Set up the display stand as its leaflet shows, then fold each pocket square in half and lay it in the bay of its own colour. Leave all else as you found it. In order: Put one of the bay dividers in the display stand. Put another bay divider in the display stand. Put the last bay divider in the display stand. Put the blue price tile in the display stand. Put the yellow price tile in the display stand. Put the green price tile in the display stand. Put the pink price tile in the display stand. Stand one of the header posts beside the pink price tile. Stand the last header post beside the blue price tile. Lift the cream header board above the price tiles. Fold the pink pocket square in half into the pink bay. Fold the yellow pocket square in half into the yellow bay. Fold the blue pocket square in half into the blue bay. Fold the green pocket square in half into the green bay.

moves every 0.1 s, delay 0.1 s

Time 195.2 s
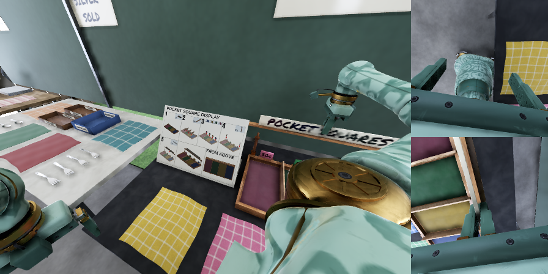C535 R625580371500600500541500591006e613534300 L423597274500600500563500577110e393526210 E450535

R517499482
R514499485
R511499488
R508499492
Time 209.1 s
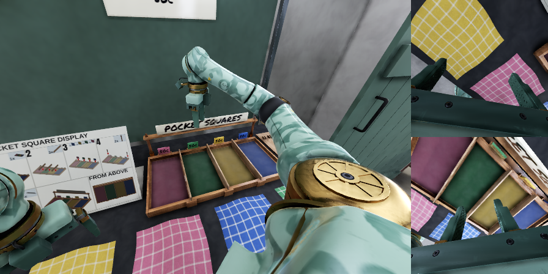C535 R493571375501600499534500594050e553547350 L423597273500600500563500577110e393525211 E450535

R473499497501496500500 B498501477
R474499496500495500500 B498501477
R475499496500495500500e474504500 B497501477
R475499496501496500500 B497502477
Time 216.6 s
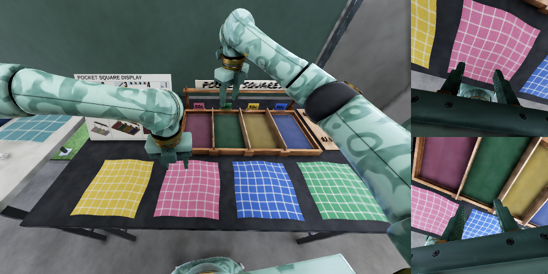C547 R522576364501600500580499560050e568543314 L476597308500600500600500508050e410523289 E492547

R473519475500516501500 L505509483500504500500
R473519475500516501500 L505510484500504500500
R473519476500515501500 L505511484500504500500
R473519476500515501500 L504512485500504500500
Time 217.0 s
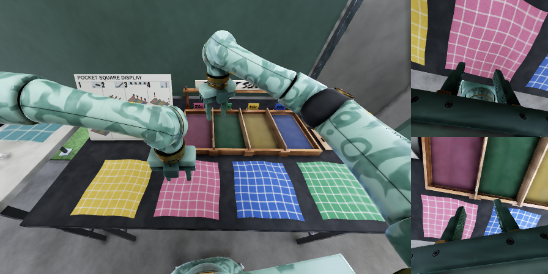C547 R510584354501600500592499539050e567547314 L479601300500600500600500502050e411525290 E492547

R474519475500516501500e490511500 L504513487500504500500
R475519476500516501500 L504513488500503500500
R475521477500515501500 L504514488500502500500
R478523479500515501500 L503514488
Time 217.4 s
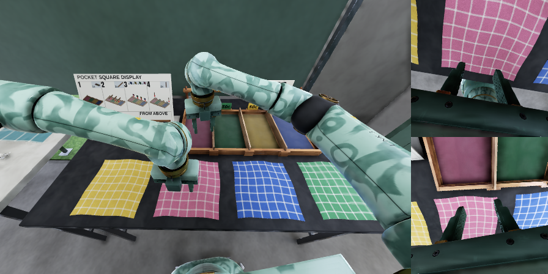C547 R498593343500600500599500516050e563550314 L481607294500600500600500497050e413528292 E492547

R480525480500515501500 L503514488500501500500
R483528481500509501500 L503515489
R486531483500503500500 L502517491
R490533486e493525493 L501518494
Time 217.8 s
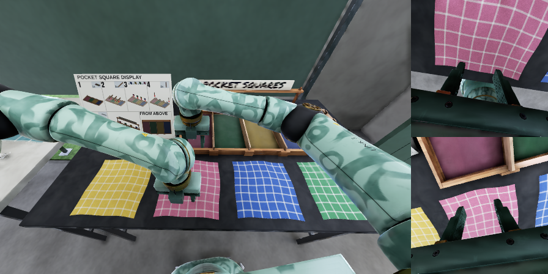C547 R489604334500600500600500496050e558556313 L482613290500600500600500495050e416532293 E492547

R492533488 L501517495
R495529491 L501514495
R497524493 L501511496
R498516495 L501508497
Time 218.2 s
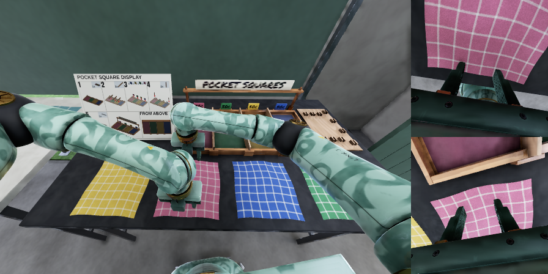C547 R486620329501600500600499495050e555566310 L483622287500600500600500495050e417538294 E492547

R499509497 L500505498
R500504498
L500500500
R500499500
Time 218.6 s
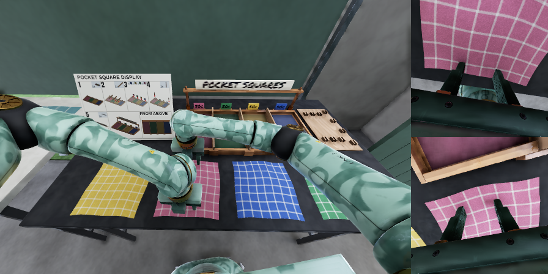C547 R485624328500600500600500495050e554569309 L483624287500600500600500495050e418540294 E492547

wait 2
R501502500 L500502500
R502505501 L501505500
R502507501500501501500 L502508500
R502508500 L502509501
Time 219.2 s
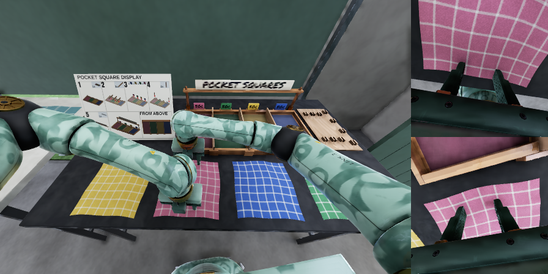C547 R485624328500600500600500495050e555569309 L483624287500600500600500495050e418541294 E492547

R502507500 L501507501500501500500
R502505501 L501506501
R501503500
hold
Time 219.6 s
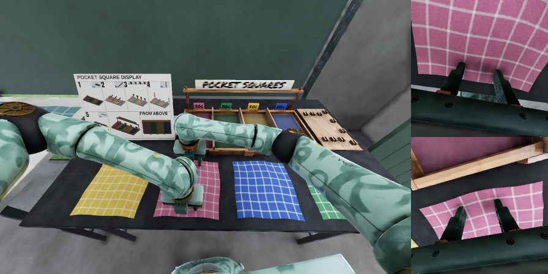C547 R486628329500600500600500495050e555571308 L483628287500600500600500494050e419543294 E492547

hold
hold
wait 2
R500501500 L500501499
R500502500 L500502499
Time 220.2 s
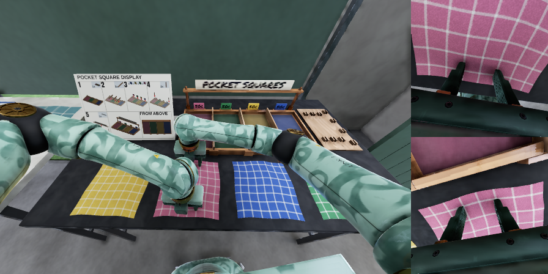C547 R486628329500600500600500495050e556572308 L483629287500600500600500494050e419544294 E492547

R500502499 L500502500
R500502499 L500502500
R500503500 L500502499
R500503500 L500502499
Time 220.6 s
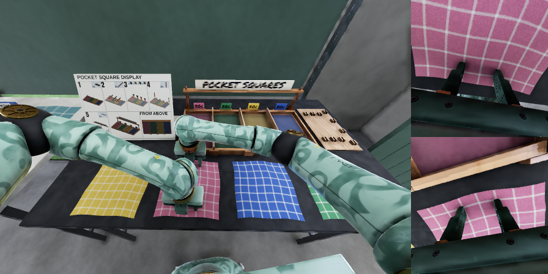C547 R486630329500600500600500494050e555572307 L483630287500600500600500494050e419544294 E492547

R500502499
R500503499
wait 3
R500502500
hold
hold
R500502499500501499496 L500503499500500500496
L500502499
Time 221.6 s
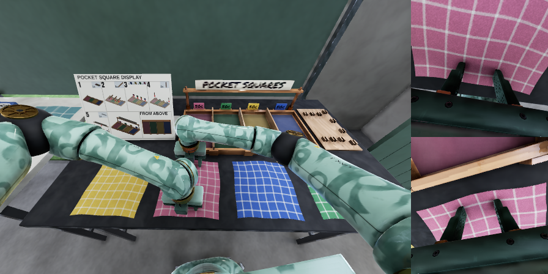C547 R486630329499600500600501495050e555573307 L483630288500600500600500494050e419545294 E492547

hold
hold
R501502500500499500496 L500502499500500500495
R501503500
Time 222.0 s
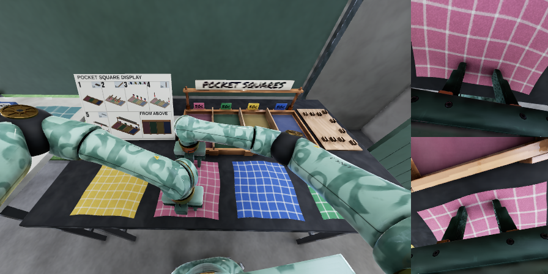C547 R486630329500600500600500494046e555572307 L483630287500600500600500494047e419545294 E492547

R501503500500500499500
R501502500
R501502500500500499496 L500502499500500500495
hold
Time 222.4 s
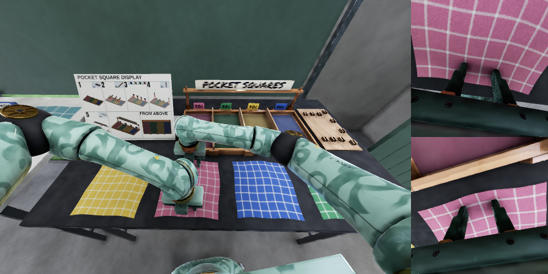C547 R486630329500600500600500494042e555573307 L484630287500600500600500494042e419545294 E492547

R502503500501500500497
hold
R502502500500500499497 L500502500499500500495
hold
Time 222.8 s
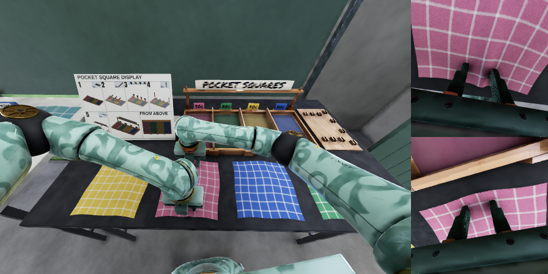C547 R486630329499600500600501494035e555573307 L484630287500600501600500494038e419545294 E492547

L500503500500500500500
R501503500
R501503500500500499496 L500502500500500500495
hold
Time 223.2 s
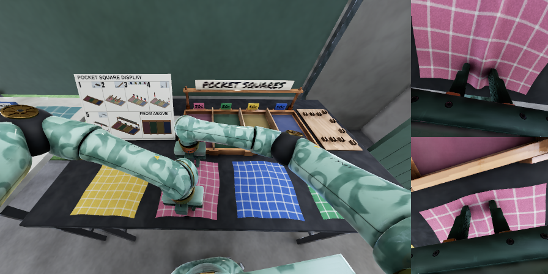C547 R486630329499600500600501494030e555573308 L484630288500600500600500494030e419545295 E492547

hold
hold
R501502500500500500496 L500502500500500500495
hold
R502503500500500499497
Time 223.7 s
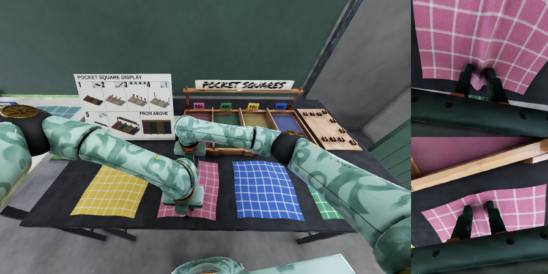C547 R486630329499600500600501494026e555573307 L484630287500600500600500494026e419545294 E492547

hold
R501503500500500499497 L500503500500500500495
hold
R501502500500500500497 L500502500
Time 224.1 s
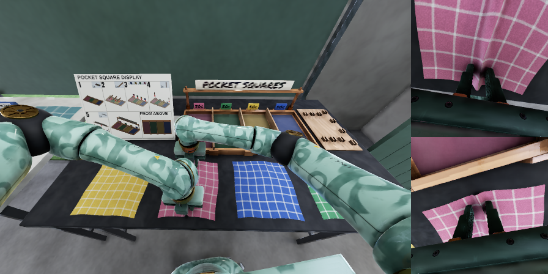C547 R486630329499600500600501494022e555573307 L484630288500600500600500494021e419545294 E492547

hold
R502503500500500499497 L500502500500500500496
hold
L500502500500500500497
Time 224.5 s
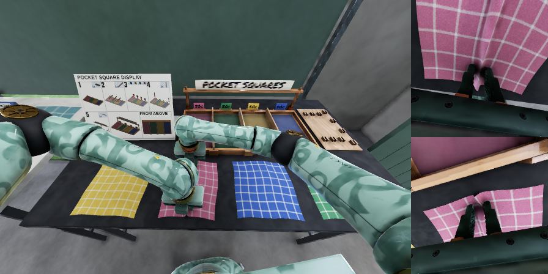C547 R486630329499600500600501494017e555573307 L484630288500600500600500494018e419545294 E492547

hold
R501503500500500499495 L500503500500500500497
hold
L499502499
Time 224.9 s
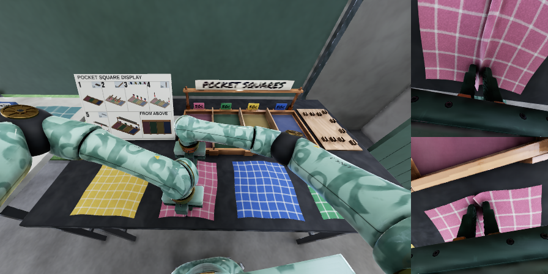C547 R486630329500600500600500494013e555572308 L484630288500600500600500494014e419545294 E492547

hold
R502502500500500500497 L500502500500500500496
R502502500500500500505
R501503500
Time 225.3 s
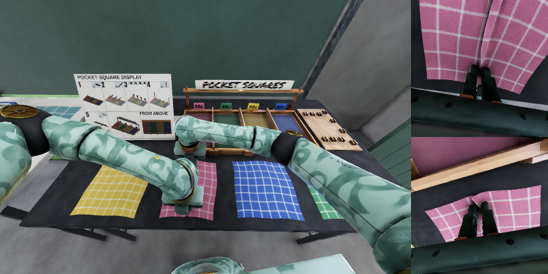C547 R486630329499600500600501494010e555572307 L484630287500600500600500494010e419545294 E492547

R501503500 L500503500
R501503500501500499504 L500503500500500500497
L500502500500500500504
hold
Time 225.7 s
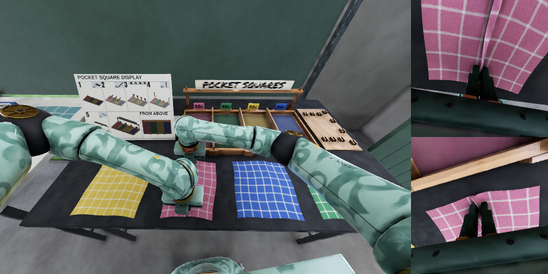C547 R486630329500600500600500494008e555573308 L484630288500600500600500494004e419545294 E492547

hold
R502502500500500500490 L500503500500500500495
hold
hold
L500502499
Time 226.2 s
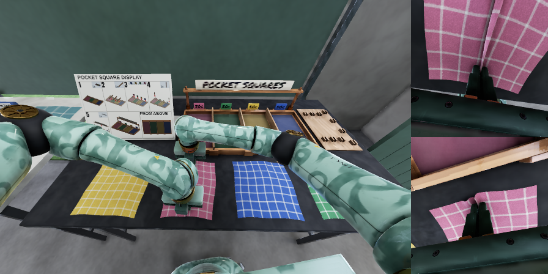C547 R486630329499600500600501494002e555572308 L484630288500600500600500494002e419545294 E492547

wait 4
R502502500 L500501500
R502499500 L500499500
R502495500 L500494499
R501491500500500499500 L500489499
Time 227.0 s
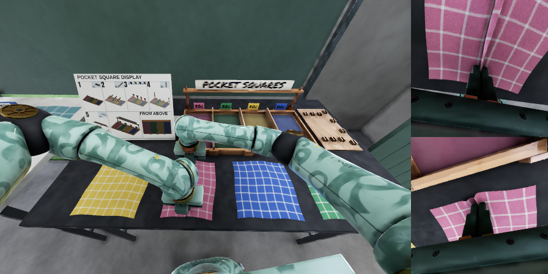C547 R486629328499600500600501494002e556572307 L484629287500600500600500494002e419544294 E492547

R500485500 L500485499
R499482500 L500483499
R500480500 L500481500
R501480500 L500480500
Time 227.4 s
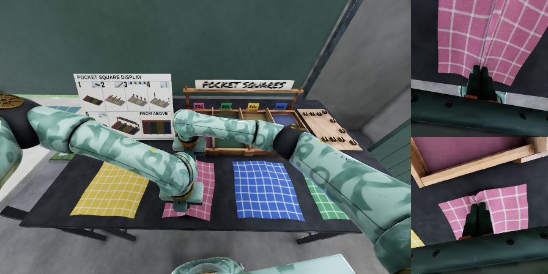C547 R486624328500600500600500494002e556569309 L484623287500600500600500494002e418540294 E492547

R501480499 L500480499
R500480499 L500480499
R500480500500499499500 L500480500
R500480500 L500480500
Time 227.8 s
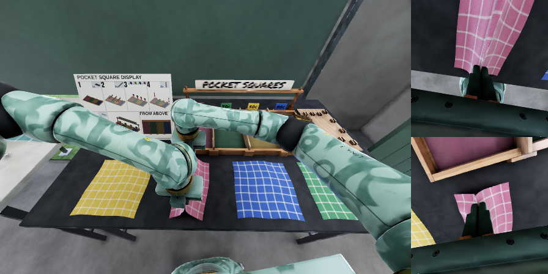C547 R486614328500600500600500494002e556563311 L484614287500600500600500494002e417532294 E492547

R499480500 L500480500
R500481501 L500481501
R500481502 L500481503
R500482504 L500482504
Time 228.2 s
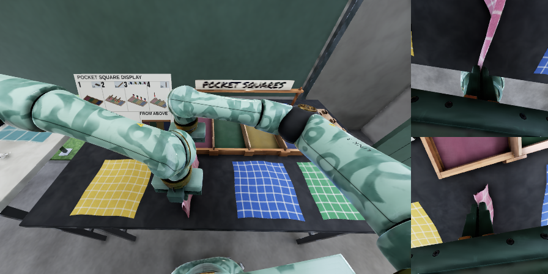C547 R486606329501600500600499495002e556556313 L484606288500600500600500494002e416525292 E492547

R500483507e497491501 L500483507
R500484509e496492501 L500485509
R500485511e496491501 L500486511
R500486512e496492501 L500487513
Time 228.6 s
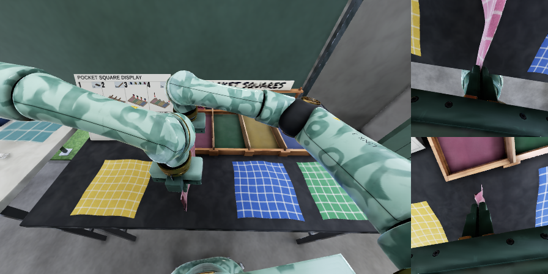C547 R486598332501600500600499495002e555552314 L483598292500600500600500494002e415520291 E492547

R500487513 L501487513
R500489514 L501488513
R500490512 L500490512
R500492509 L500492509
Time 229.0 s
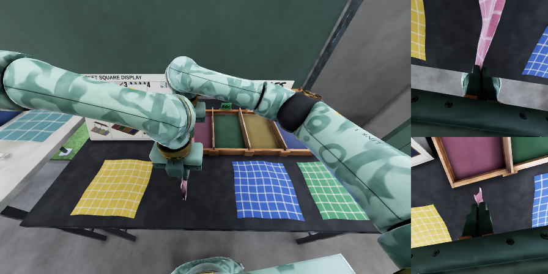C547 R486593338501600500600499495002e553548314 L484592298500600500600500494002e415518290 E492547

R500494506 L500494506
R500496503 L500497503
R500498501 L500499501
hold
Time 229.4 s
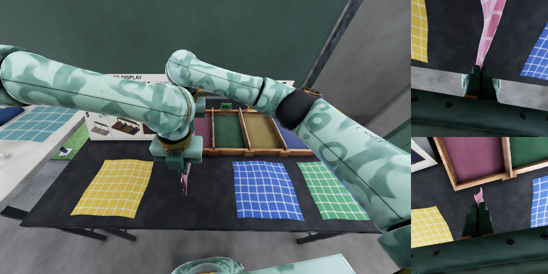C547 R486591341500600500600500495002e552547314 L484591300500600500600500494002e415517290 E492547

hold
hold
hold
hold
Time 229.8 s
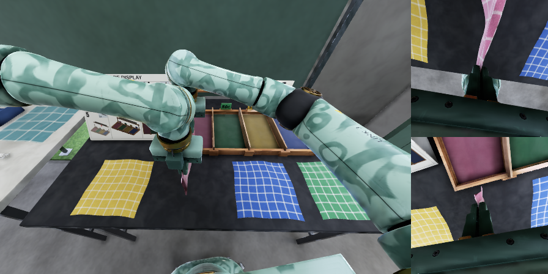C547 R486591341500600500600500495002e552547314 L483591300500600500600500494002e415517290 E492547

hold
hold
hold
B502500500
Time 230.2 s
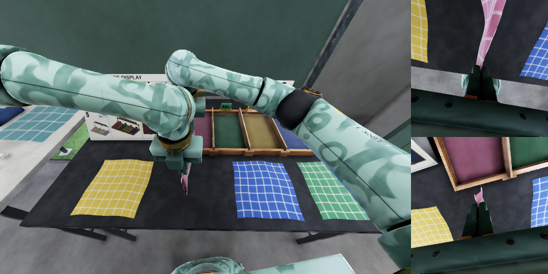C547 R486591341500600500600500495002e552547314 L484591300500600500600500494002e415517290 E492547

B505499501
B509497501
B512496501
B515496501
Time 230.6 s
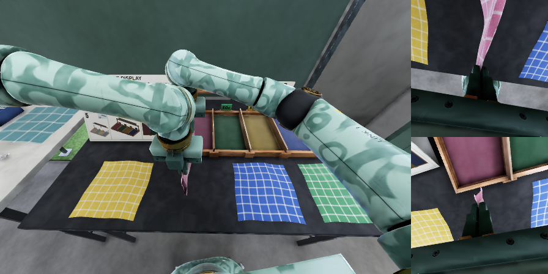C547 R486591341501600500600500495002e552547313 L484591300500600500600500494002e415517289 E492547

B518496502
R500499500500500499500 L500499500 B520495502
B521494502
B522494502
